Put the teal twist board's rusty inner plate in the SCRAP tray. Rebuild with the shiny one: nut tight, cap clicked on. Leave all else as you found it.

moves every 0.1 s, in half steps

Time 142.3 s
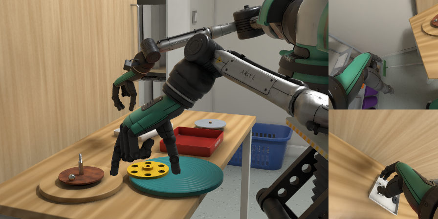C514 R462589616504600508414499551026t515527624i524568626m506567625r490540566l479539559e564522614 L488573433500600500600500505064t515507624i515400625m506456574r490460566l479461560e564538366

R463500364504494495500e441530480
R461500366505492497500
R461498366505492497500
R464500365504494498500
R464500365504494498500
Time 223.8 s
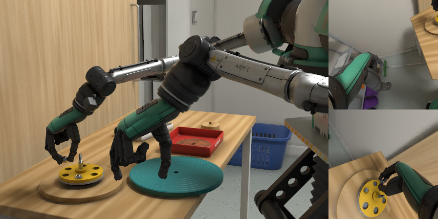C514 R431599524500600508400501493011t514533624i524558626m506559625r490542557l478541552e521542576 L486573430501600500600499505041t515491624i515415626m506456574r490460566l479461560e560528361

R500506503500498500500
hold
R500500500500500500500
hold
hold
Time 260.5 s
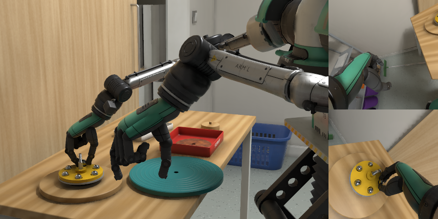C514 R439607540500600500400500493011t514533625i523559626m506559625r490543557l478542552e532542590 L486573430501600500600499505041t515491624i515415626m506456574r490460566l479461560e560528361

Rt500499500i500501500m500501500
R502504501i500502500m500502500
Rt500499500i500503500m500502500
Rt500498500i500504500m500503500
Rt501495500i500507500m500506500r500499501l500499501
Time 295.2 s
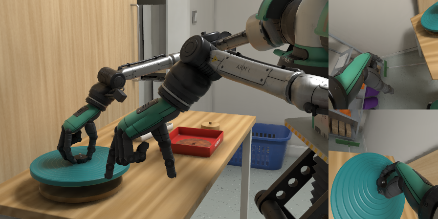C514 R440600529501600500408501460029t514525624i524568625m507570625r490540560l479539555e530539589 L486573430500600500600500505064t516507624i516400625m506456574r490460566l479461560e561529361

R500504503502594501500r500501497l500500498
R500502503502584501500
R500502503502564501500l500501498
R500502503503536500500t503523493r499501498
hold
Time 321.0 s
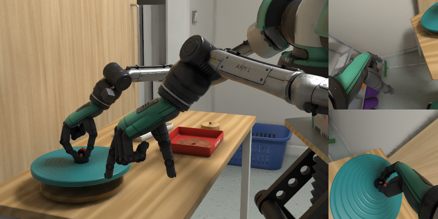C514 R440597530500600500400500493018t514529624i524561624m506564625r490543556l478542551e533552584 L486573430500600500600500505064t516507624i516400625m506456574r490460566l479461560e561529361

R500484500t501503500i500500501m500498500r500497510l501497509
R499476502t501505500i500498501m500496500
R500476500
R500482500t500504500i500496500m500496500
Rt500503500i500495500m500496500
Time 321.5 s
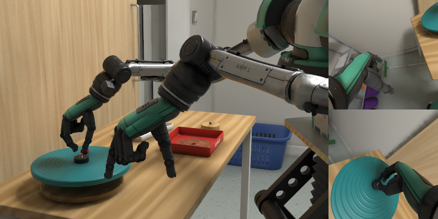C514 R440593530500600500400500493009t515535624i524558625m506560625r490540565l479539559e532551584 L486573430500600500600500505064t516507624i516400625m506456574r490460566l479461560e561529361

Rt500503500i500495500m500496500
Rt500503500i500495500m500496500
R500502500t500503500i500495500m500496500
R500506500t500503500m500496500
Rt500504500m500496500
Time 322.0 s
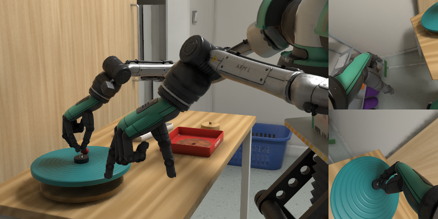C514 R440593530500600500400500493000t515539624i524551626m506553625r490540566l479539559e532551584 L486573430500600500600500505064t516507624i516400625m506456574r490460566l479461560e561529361

R501506498m500497500
R500506500t500502499i499498499m500499499
R500508500t501514495i498492497m500494497r500500499l500500499
R500506500t503526488i496486494m499488493r500500497l501500497
R501506498t502519492i497490496m499492496
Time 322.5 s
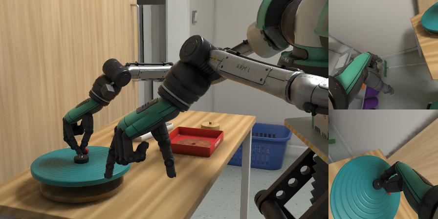C514 R440595530500600500400500493000t515544623i523550625m506550624r490540564l479539557e532551584 L486573430500600500600500505064t516507624i516400625m506456574r490460566l479461560e561529361

R500506500t501509497i499495498m499496499r500500497l501501497
R502506501t500499500i501499500m500501501r500500497l501501497
R502508501i500498499
R502510501i499498499r500501498l500501498
R502510501501500498500t501506497i498496498m499497498l500501500
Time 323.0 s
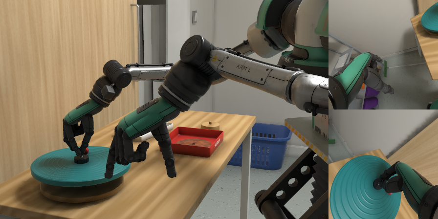C514 R440596530500600500400500493000t515543623i524550625m506551625r490541560l479540554e533552584 L486573430500600500600500505064t516507624i516400625m506456574r490460566l479461560e561529361

Rt501507497i499495498m499496498r500501500l500500501
Rt501508497m500496498r500500501
Rt501509497i498493498m500496498
Rt501509497m500496498
R500500500t501510495i498493497m500495497
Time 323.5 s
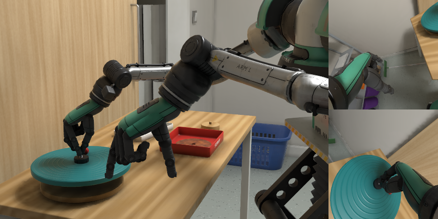C514 R440596530500600500400500493000t515544622i524549625m505550624r490541561l479540555e533552584 L486573430500600500600500505064t516507624i516400625m506456574r490460566l479461560e561529361

R499492502t502511495i498492497m500495497
R499482502t501508496i499496498m500496498r500501498l500501498
R500474500t500499500i499501500m500501501r500501497
R501480498t500498500i500502500m500502501l500501498
Rr500501500l501500500
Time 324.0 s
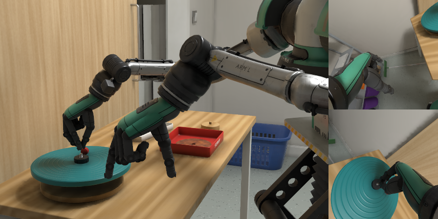C514 R440592530500600500400500493000t514541623i524548625m506551625r490542558l478541553e532551584 L486573430500600500600500505064t516507624i516400625m506456574r490460566l479461560e561529361

Rr500500501l501499501
Rr500500502
Rm500499500r500499501l500499501
Rl500500501
Rt501500500i501506501m500498499
Rt500490503i502518504m499495494r500500501
Rt499469504i501536504m499487475r500500502l500500501
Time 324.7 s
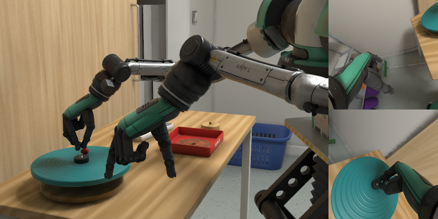C514 R440592530500600500400500493003t514534625i525557627m505547620r490541560l479540555e532551584 L486573430500600500600500505064t516507624i516400625m506456574r490460566l479461560e561529361

Rt500459502i495548500m500491460l500500502
Rt501460497i493537497m501499463r500500502
Ri495522496r500500502l500500502
Rt501487497i496512496r500500502
Ri497508497m500502496r500500502l500500502
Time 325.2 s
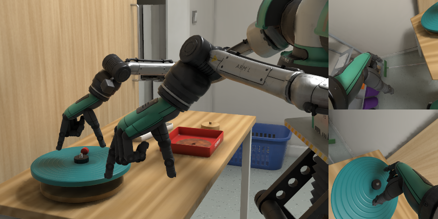C514 R440592530500600500400500493070t515488623i517602625m506542577r490541564l478540558e532551584 L486573430500600500600500505064t516507624i516400625m506456574r490460566l479461560e561529361

Rt500499500r500500502
Rt500501500
R502500501503500500500t500506502i499494501r500499501l501499501
R500500503507502501500t500511502i499488501r500499501
R500500503516502500500t500514501i499490500
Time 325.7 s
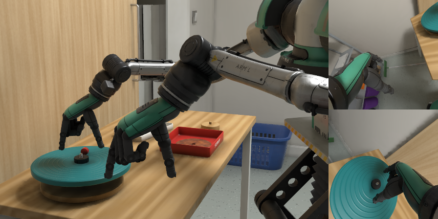C514 R440592530500600504400500494057t515496625i515592627m506544574r490540566l479539559e532551584 L486573430500600500600500505064t516507624i516400625m506456574r490460566l479461560e561529361

R500502503524504499500t500510500i500494499
R502504501530506499500t500509499i500493499
R500504503531506500500t500511500i500490500
R500504503531504500500t500511500i500489500
R500506506530506499500t500511500i500489500e478492476
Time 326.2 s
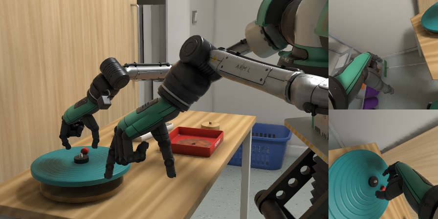C514 R440593532501596529400502498033t515513625i515579626m506544574r490540566l479539559e527550578 L486573430500600500600500505064t516507624i516400625m506456574r490460566l479461560e561529361

R502504504530506499500t500510500i500489500
R502504504531506500500t500509500i500494500
R502506504533506499500t500498500
R500506503533506499500t501508498i501488497m500500499r500500499l500500499
R499504504531504500500t500502500i500498500m501500500r499500500l500500501
